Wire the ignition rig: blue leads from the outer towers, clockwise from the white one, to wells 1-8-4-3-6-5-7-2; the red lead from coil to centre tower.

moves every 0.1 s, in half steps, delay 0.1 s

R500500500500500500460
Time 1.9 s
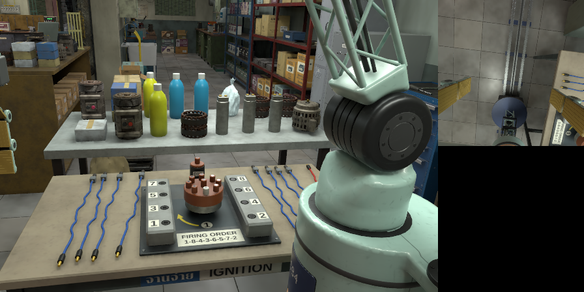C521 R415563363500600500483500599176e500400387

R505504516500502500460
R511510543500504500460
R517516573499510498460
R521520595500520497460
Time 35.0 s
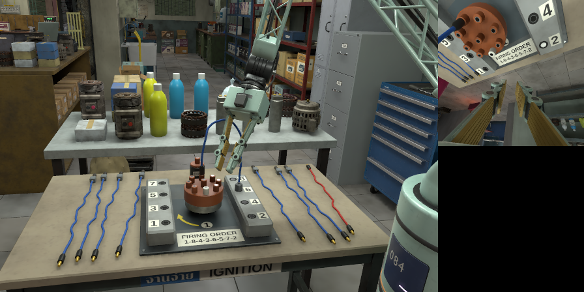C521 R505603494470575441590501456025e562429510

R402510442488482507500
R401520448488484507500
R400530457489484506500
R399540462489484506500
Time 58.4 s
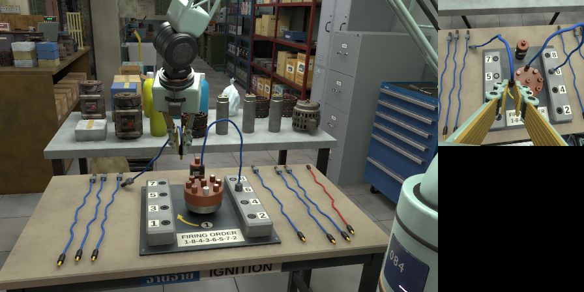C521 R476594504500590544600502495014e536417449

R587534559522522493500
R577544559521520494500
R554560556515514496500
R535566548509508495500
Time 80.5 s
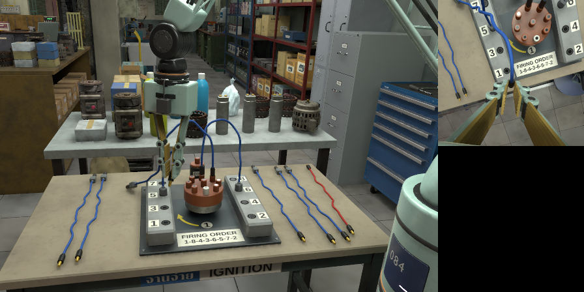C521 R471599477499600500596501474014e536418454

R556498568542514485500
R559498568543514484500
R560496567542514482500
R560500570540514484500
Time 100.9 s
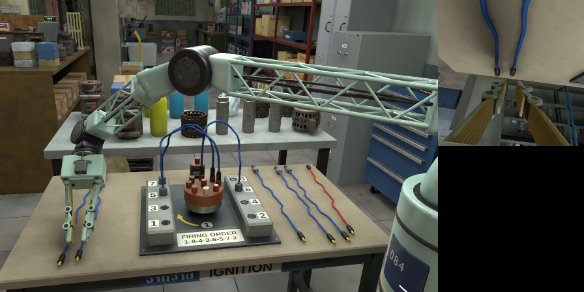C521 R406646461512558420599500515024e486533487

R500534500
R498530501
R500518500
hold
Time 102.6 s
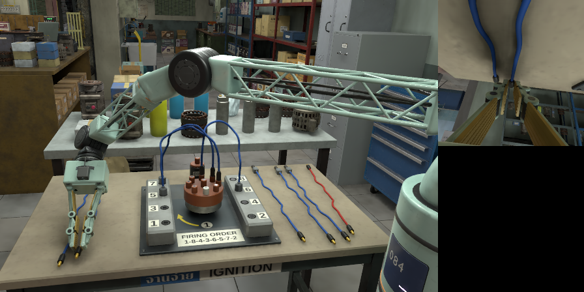C521 R407648461510559420599501513014e487532488

R540438532521502501500
R546450535528502501500
R547462537533500500500
R553468542538500500500
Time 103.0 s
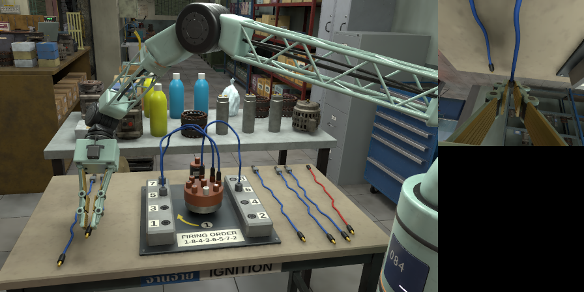C521 R414635467506568427600502509014e492504488

R560468547541502501500
R564468549544504501500
R564470549544504498500
R564472546544502498500
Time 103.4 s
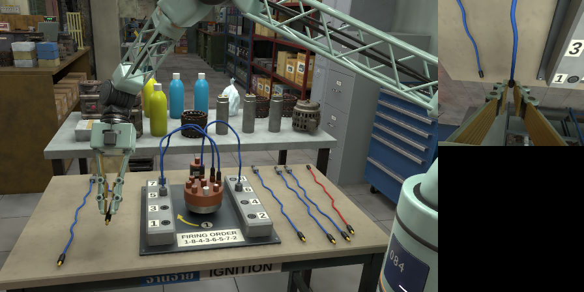C521 R426629476501585447600503506014e501475484

R563472545546502497500
R563470545546504497500
R560470544545504495500
R562468543543504497500
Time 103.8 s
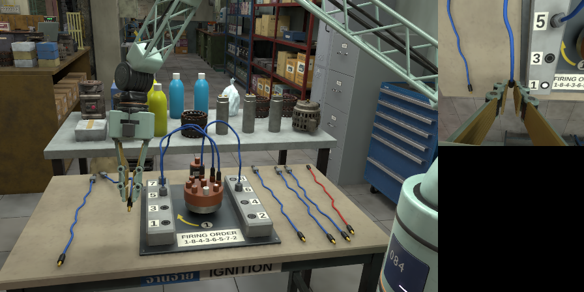C521 R440623486498596473600503503014e512453476

R560466542543506497500
R558466538542506495500
R552468533539504495500
R548470529536504494500
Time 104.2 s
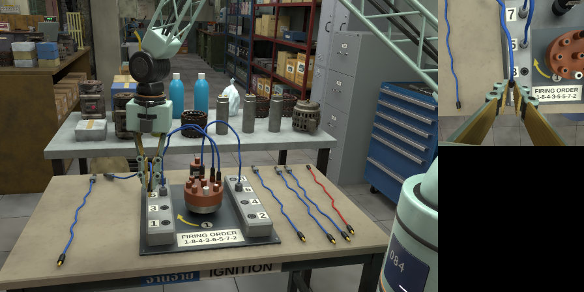C521 R452617494497600501600503499014e520437467

R547468527536506494500
R544468527535506496500
R543470529535504496500
R546468530535504496500
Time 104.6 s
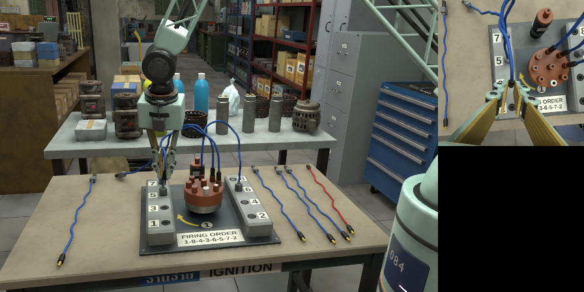C521 R463610500498597523600502496014e525429459

R547470531538506496500
R554474539539506495500
R553488548538506496500
R546516555532506498500
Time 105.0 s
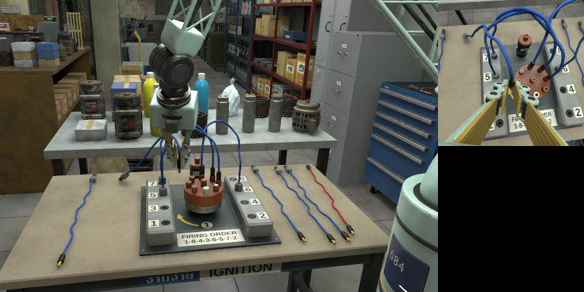C521 R473604507501589545600502494014e527425452

R533542555523504497500
R516554543
R505544526
R500524513503500500500
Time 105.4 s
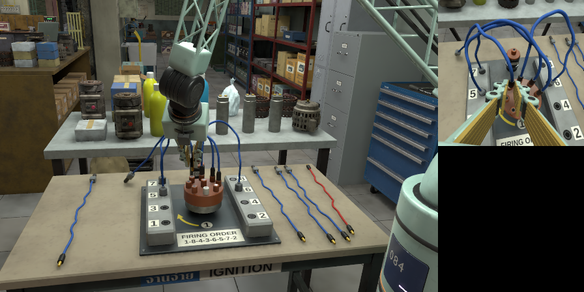C521 R481611517503581558600502492014e521432455

hold
hold
hold
R498502501
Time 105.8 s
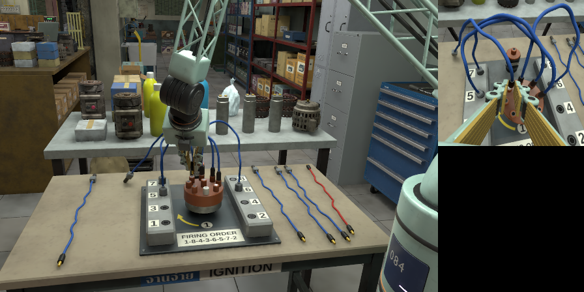C521 R481613518503581559600502492014e519435456

R498504501
R497508502
R495510504
R495510504
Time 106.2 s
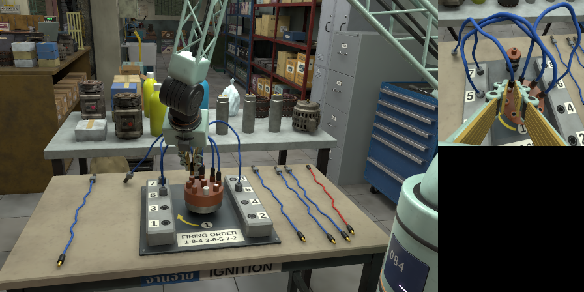C521 R481614519503581559600502492014e518436456

R497512502
R498516501
R500520500
R500522500
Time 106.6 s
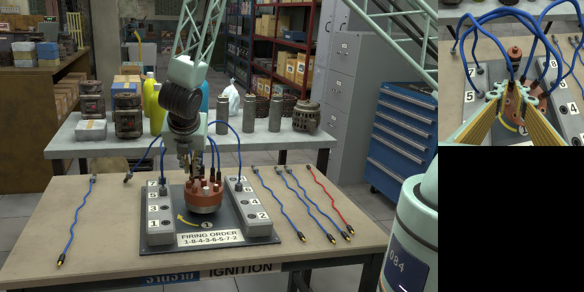C521 R480617519504581559600502492014e516438457

R498522501497500500500
R500524503493500501500
R499530506
R501534507491498502500
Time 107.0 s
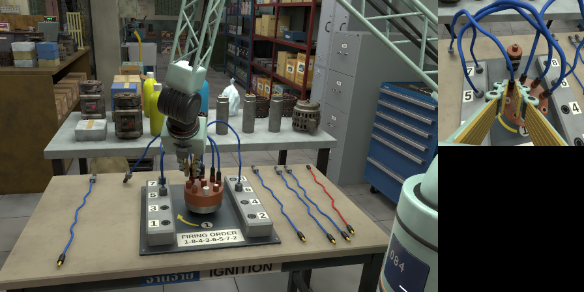C521 R480619519504581559600501491014e514440457

hold
R498526507493500501500
R498514504497500502500
R498502501501500502500
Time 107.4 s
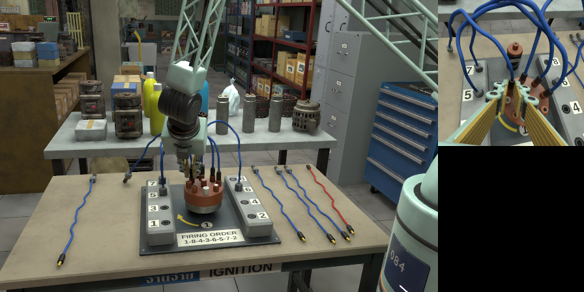C521 R480620519504581558600501491014e514441458

R498498501
R498498501
hold
hold
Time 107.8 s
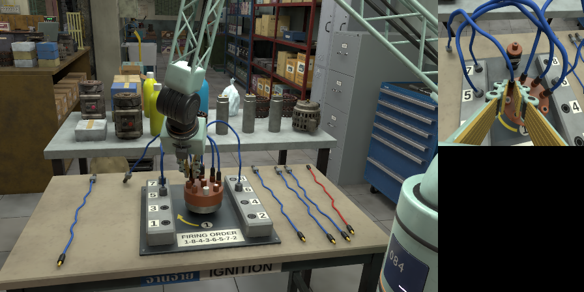C521 R480620519505581558600501490014e514441458

R498498501502500499510
hold
hold
hold
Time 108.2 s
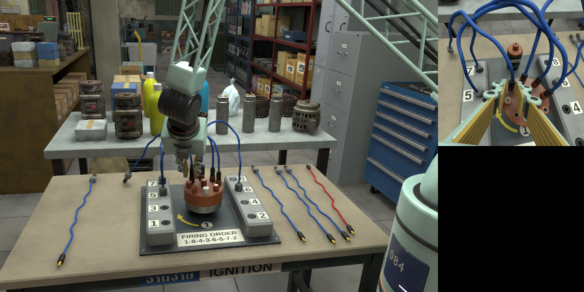C521 R480620519504581559600502491024e514441458

R500496497
R499476486
R496450472500498500500
R489424460502494499500
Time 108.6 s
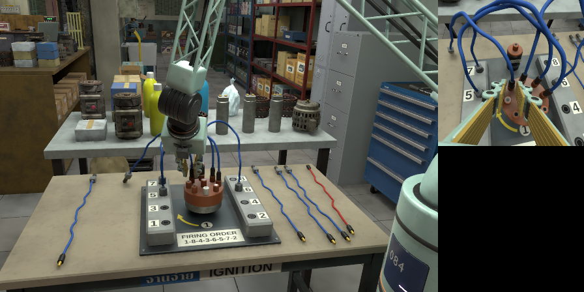C521 R480618518504581559600502491024e515439456

R479414460505488493500
R466426473509480485500
R456444489511474479500
R450464504512472473500
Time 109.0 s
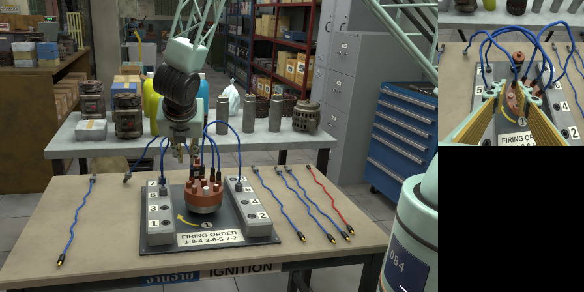C521 R476602511501579562600498501024e522428447

R452472510511472471500
R448478515511474471500
R445482520511474471507
R443488522509476470500
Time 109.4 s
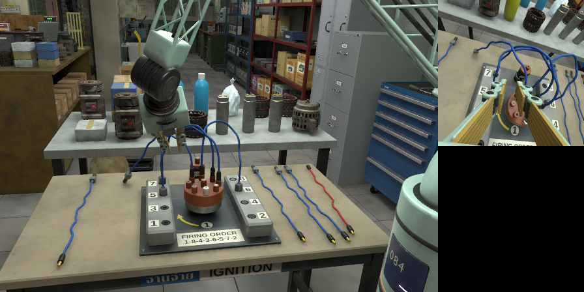C521 R466595512504574567596478519024e520430443

R444492526511476469500
R443496527508478468500
R443500527505478468500
R442506530505480468500
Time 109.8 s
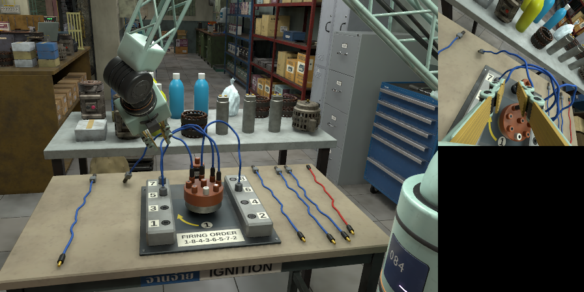C521 R454593517509569572583455533031e512438443

R443510532504480466500
R443516532501480466500
R446520535498480466500
R449526535497482467500
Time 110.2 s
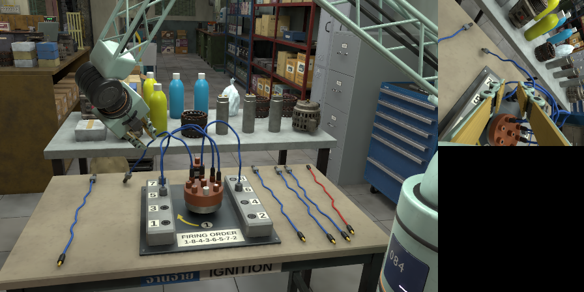C521 R442595523517565574564436542031e503450446

R450530534495482468500
R453534534493482468500
R455536533491482466500
R457540533490484467500
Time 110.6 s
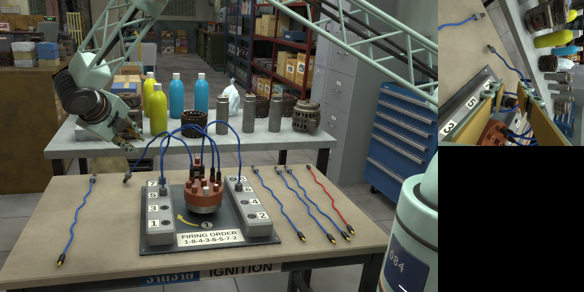C521 R432601530525564573540425552031e495466450

R457540533487484470500
R457540536485482471500
R456540537482482471500
R456540537481482472500
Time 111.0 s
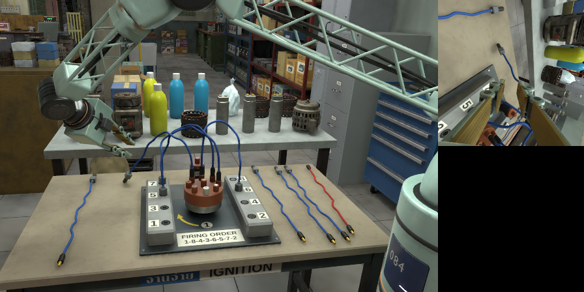C521 R422609537534565568516425564031e487485456

R456540537479482473500
R457542539477480477500
R460544539477480480500
R468544540480480485500
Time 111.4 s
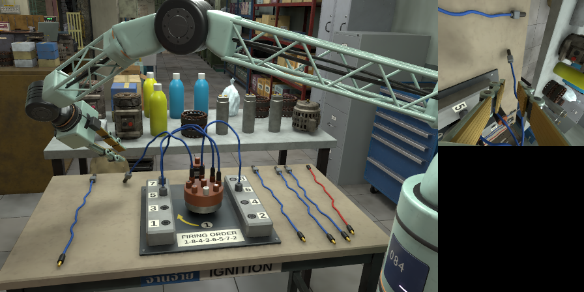C521 R413617544540569561493436577031e482508464

R472544539484484490500
R475544540487486493500
R488548540489490496500
R504550540496494498500
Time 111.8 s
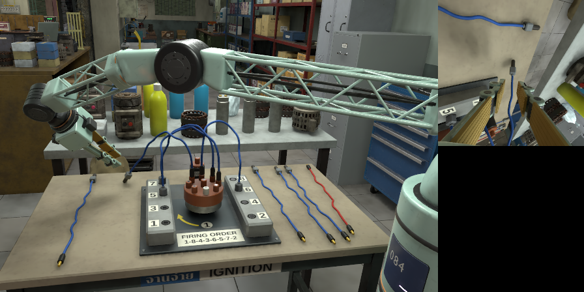C521 R407626552541573554479450584031e480531471

R508534529
R501516512
hold
hold
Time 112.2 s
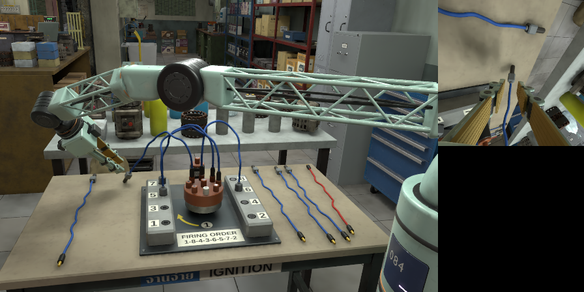C521 R408633558541574553476453585031e481540474

R510520513
R521538527503498500500
R527552537
R526548536502498499500
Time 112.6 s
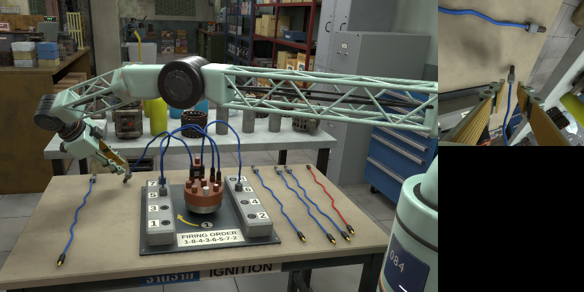C521 R410637560540574554476452584031e481539475

R523540530500498500500
R516530523
R509514511
hold
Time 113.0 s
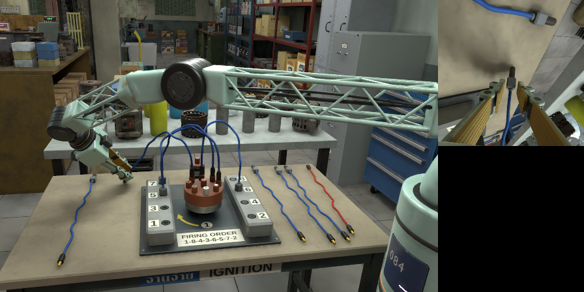C521 R415645567541573555475451583031e483541479

hold
R500498500500500500469
R500500500
hold
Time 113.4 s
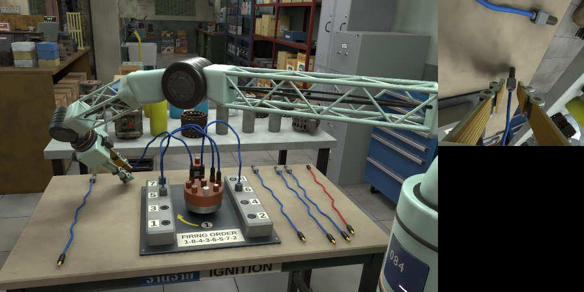C521 R415646567540573555474451583031e483540480

hold
hold
hold
hold
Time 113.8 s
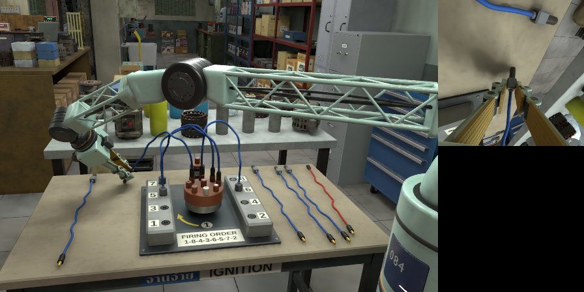C521 R415646567540573555474451583021e483541480

hold
R494476492
R492452481
R501430456495498494500
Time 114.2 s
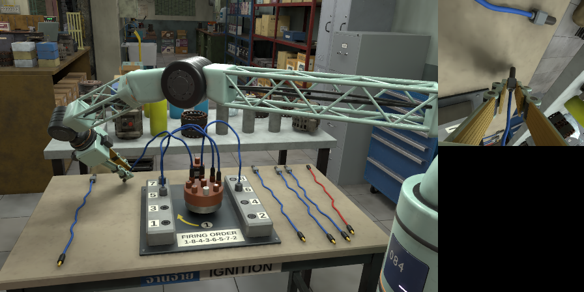C521 R414643566540573556474451583020e483540479

R518432435489496486500
R534442420483498478500
R548458412479498470500
R556474410478500469500
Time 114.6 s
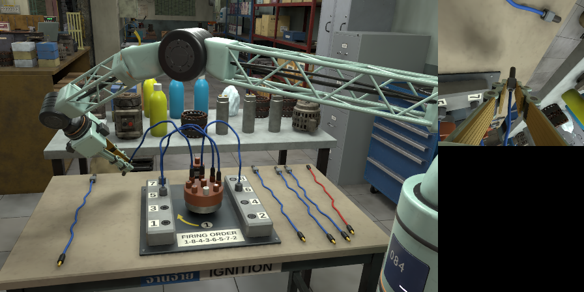C521 R419630552545573552466460585020e482522473

R560478408480502468500
R558480406481502466500
R554480404481502466500
R552474404481504466500
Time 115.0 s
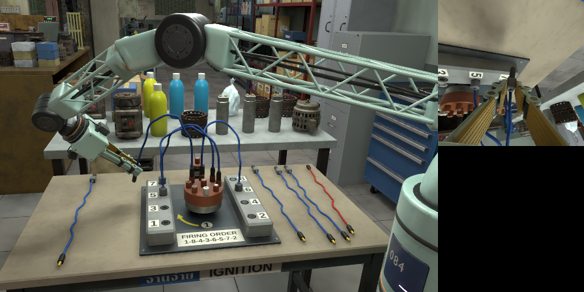C521 R431626533558568545457479588020e481513467

R549472403483504468500
R545472401486504473500
R545472401492506481500
R550478405494506489500
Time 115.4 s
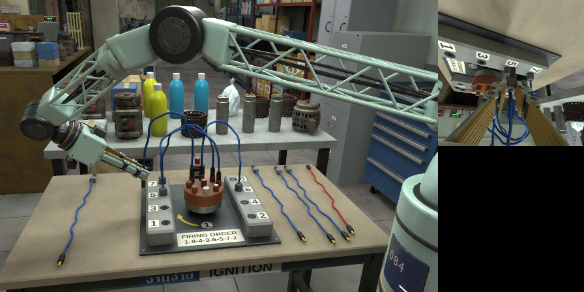C521 R440620513570560539455495589020e480509458

R559490413
R563516441496504498500
R559538472
R546548497
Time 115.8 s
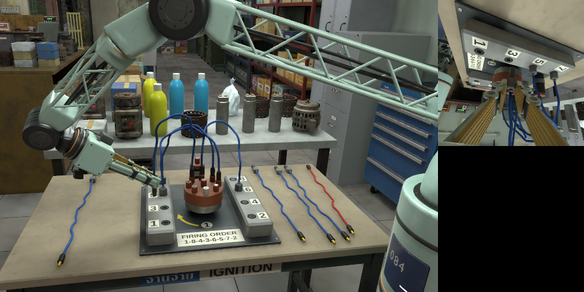C521 R452620498572558539455497589020e481497449

R532542508
R516524508
hold
hold
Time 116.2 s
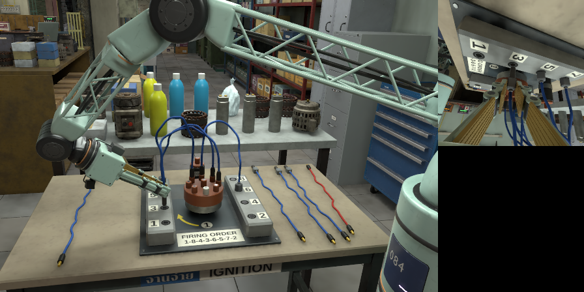C521 R458627499573558536457498590020e481498451

R500500500
hold
hold
R500506500500500497500
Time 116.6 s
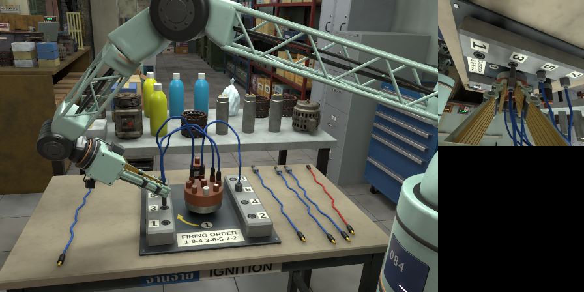C521 R458627499573558536457498590020e481497451

R500512500
R500518500
R500518500
R500518500
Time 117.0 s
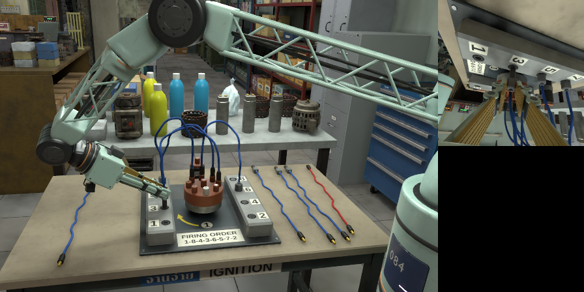C521 R458629499574557536457499590020e481500451

R500518500
R500520500
R500520500
R503522500498500501500
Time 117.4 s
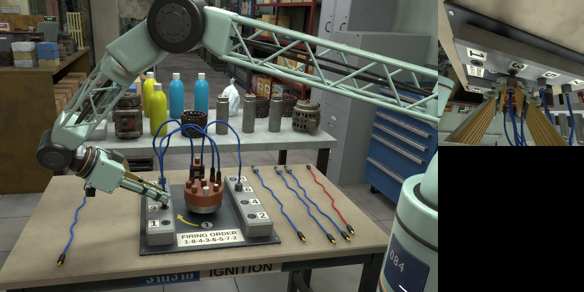C521 R458633499574557536457499590020e480503451

R504522502
R505524503498500504500
R508530504498500507500
R508534504
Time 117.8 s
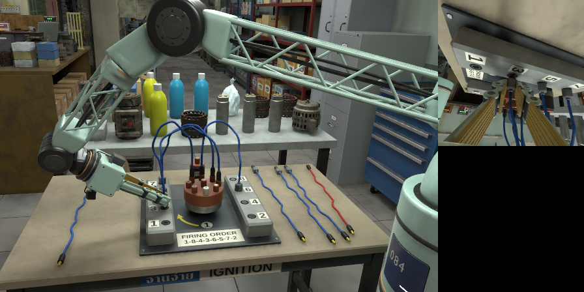C521 R458636499573558536457499590020e479505452

R507530502
R507530502
R507524502498500501500
R504512502500500500500
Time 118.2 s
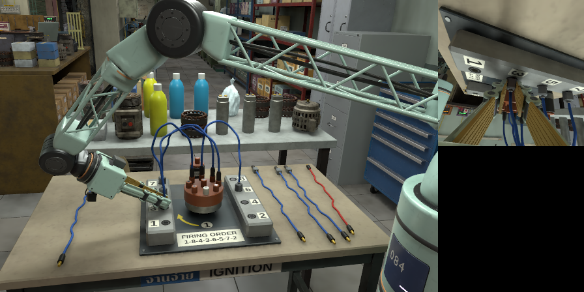C521 R458637499573558536457499590020e479506452

R500500500502500499500
R500498500
R501498502500500500500
hold
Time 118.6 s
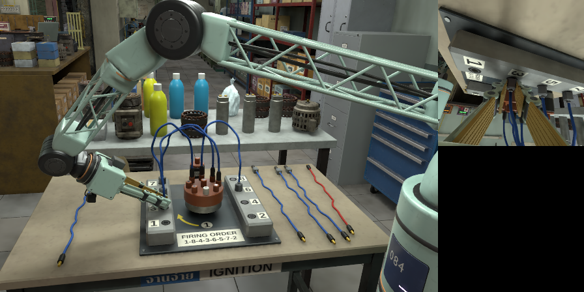C521 R458637499573558536457499590020e479506452

hold
R500498500502500499515
hold
hold
hold
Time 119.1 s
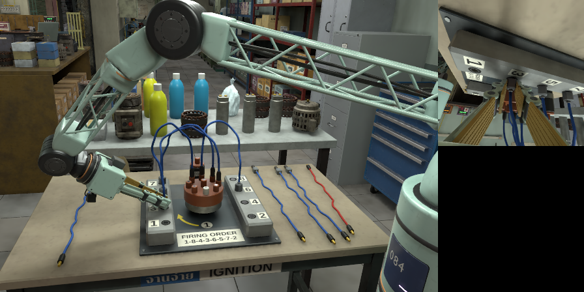C521 R458637499573557536457499590021e479506452

hold
hold
R491490495
R475472487
